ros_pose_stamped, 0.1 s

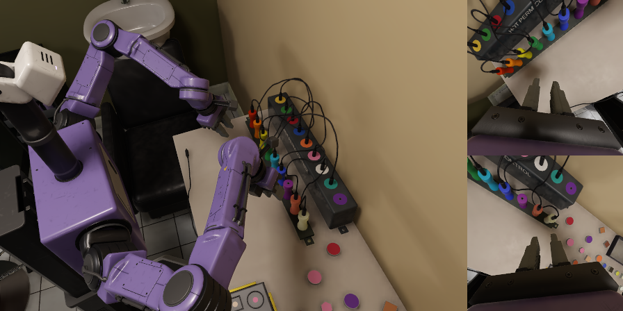R 497 -212 220, 39 -9 -92, 49 -82 29, 24. L 491 80 210, 34 -1 -94, -79 -55 -28, 24. Base. Camera 240 -655 1006, 22 60 -77, 89 -45 -10
right_pose: {position: {x: 0.4970, y: -0.2117, z: 0.2195}, orientation: {x: 0.938, y: 0.281, z: 0.177, w: 0.101}}
right_gripper: {position: 0.0242}
left_pose: {position: {x: 0.4912, y: 0.0803, z: 0.2103}, orientation: {x: -0.866, y: 0.469, z: -0.156, w: 0.076}}
left_gripper: {position: 0.0242}
base: {forward: 0.0000, left: 0.0000, turn_left: 0.000}

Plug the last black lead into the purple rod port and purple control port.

right_pose: {position: {x: 0.4330, y: -0.2168, z: 0.1958}, orientation: {x: 0.905, y: 0.396, z: 0.048, w: 0.151}}
left_pose: {position: {x: 0.4551, y: 0.1216, z: 0.1853}, orientation: {x: -0.813, y: 0.563, z: -0.043, w: 0.145}}
base: {forward: -0.0001, left: 0.0000, turn_left: 0.000}
